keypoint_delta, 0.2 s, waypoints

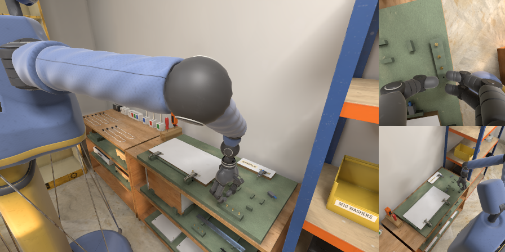R 160 657 665, 0 100 0, -86 0 -51, 13, tips 0 -18 159, 15 17 160, -15 17 160. Base. Camera 751, 0 40 91, 100 1 0

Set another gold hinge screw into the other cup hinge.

R503518495505500503497500498t500500500i500501500m500500500 B500500500
